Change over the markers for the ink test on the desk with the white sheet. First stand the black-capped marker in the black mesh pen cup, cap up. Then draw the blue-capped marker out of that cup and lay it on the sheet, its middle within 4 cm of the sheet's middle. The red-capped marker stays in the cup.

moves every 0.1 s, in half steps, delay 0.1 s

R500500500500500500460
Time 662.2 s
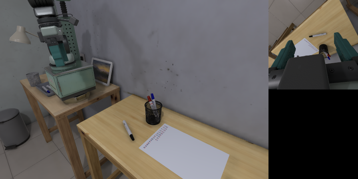C526 R428539390511599494471508595094e391445460

R504504500500498500460
R510512500500494500460
R520528500498486502466
R532544499498478502500
R548562497498466504500
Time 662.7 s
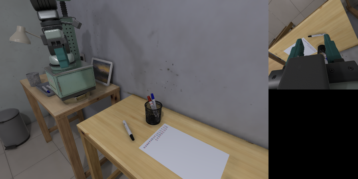C526 R432544390510599495462509592045e394446456

R560576495496458504500
R566582495496454504500
R572586497496452504500
R574586497496450506500
R574586497496450504500
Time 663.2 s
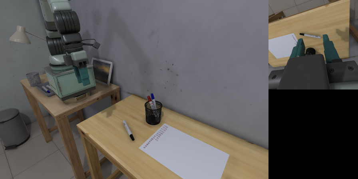C526 R449566388507600496428508569045e407455441

R570584497496452504500
R570584497496450504500
R574586497496450504500
R570584495496452504500
R568586495498450504500
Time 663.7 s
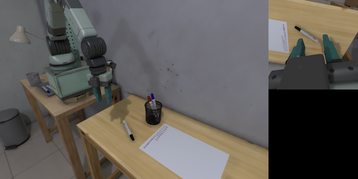C526 R468588387505600495405506531045e422471428

R568590497498448504500
R564588497498448504500e549584461
R562590497498448504500e545588465
R554588495498452504500e541588471
R550588497498456504500
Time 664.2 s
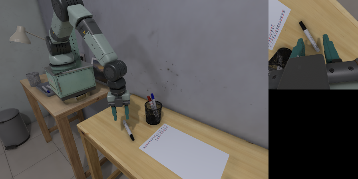C526 R483609387503600496401502489045e433488420

R542580497498464502500
R530566495500474502500
R520550498500484500500
R512532500500492500500
R506516500
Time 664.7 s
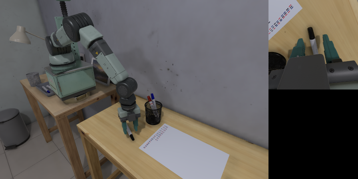C526 R491627386501600497407500464045e442509416

R502506498
hold
R500500500
hold
R500504500
R500512500
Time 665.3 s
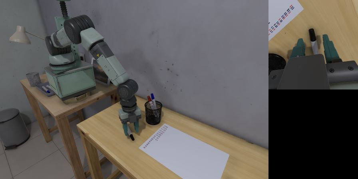C526 R492628386501600497407500464045e442510416

R502524500
R504534500
R504538500
R502534500
R502524500
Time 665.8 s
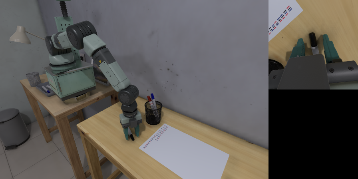C526 R492636386501600497407500464045e444517415

R500516500
hold
R500502498
R500500500498500500460
R500500500500500500460
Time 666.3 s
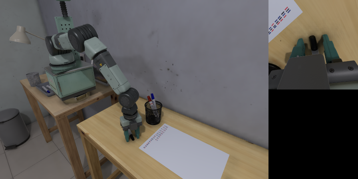C526 R492638386501600496407500464045e444519416

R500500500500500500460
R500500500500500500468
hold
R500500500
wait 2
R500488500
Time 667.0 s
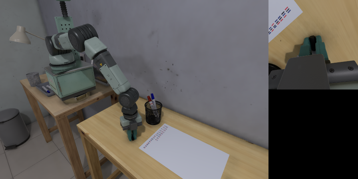C526 R492638386501600496407500464015e444518416

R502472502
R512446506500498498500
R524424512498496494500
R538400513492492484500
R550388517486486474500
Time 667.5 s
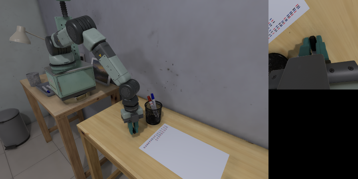C526 R496626387505600495407502462017e444510417

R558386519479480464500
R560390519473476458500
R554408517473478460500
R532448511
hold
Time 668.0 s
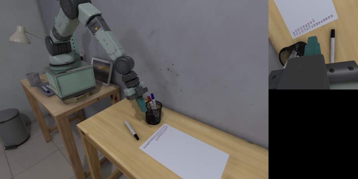C526 R510599392538590479420521444000e439485429

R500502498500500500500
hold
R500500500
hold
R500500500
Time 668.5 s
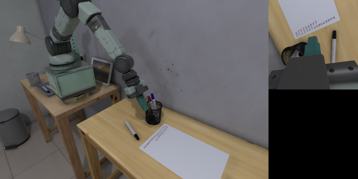C526 R510599392538590479420521444000e439485429

hold
hold
R496510498502500504540
R490524496504502508540
R480546492508506514540
R470566489512508522526
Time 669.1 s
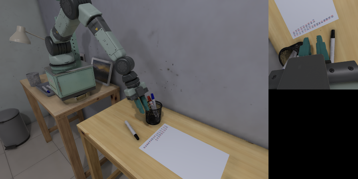C526 R509602391534592481418519445025e439487427

R462582485517510530500
R458590483517510532500
R464584487515510530500
R474566490510508524500
R486544494508504516500
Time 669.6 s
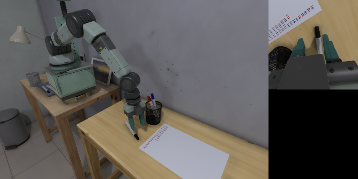C526 R500623388509599492411504454044e444504420

R492528494504502508500
R498514496
hold
R500500500
hold
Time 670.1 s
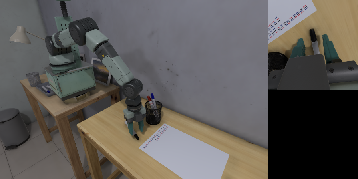C526 R498628387503600494410500456044e446512418

R500502500
R500512500
R500526500
R500538500
R502542500
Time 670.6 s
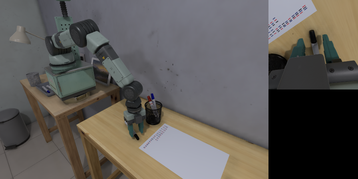C526 R498632387503600494410500456044e446514418

R502534500
R502522498
R500510498
hold
hold
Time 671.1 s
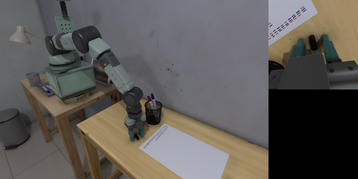C526 R498638387503600494410500456044e447520418

R500500500500500500460
R500500500500500500460
R500500500500500500460
R500500500500500500463
hold
hold
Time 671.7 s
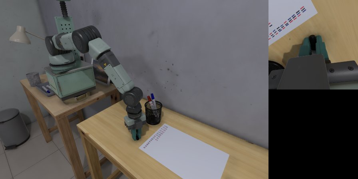C526 R498638387503600494410500456015e447520418

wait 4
R500488500
R500472502
R506446504498498498500
R510424506498496494500
R522402508494492484500
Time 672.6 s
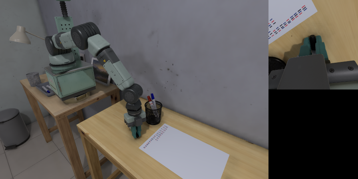C526 R498632387504600494411500455015e447515419

R534390511488488474500e468398517
R546386515479484464500
R550390517475482456500
R556398519471480453500
R560402521469480453500
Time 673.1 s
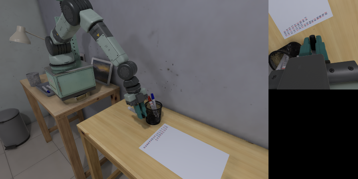C526 R509602391534592480420517442015e440486428

R569406527465480451500
R571412529461480449500
R571426531459482449500
R563444529459486453500
R552466525463488459500
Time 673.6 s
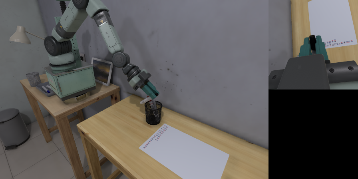C526 R524582397570563466440526424015e447479448

R538484521467492467500
R524498514478496476500
R516502512486498484500
R506502504
hold
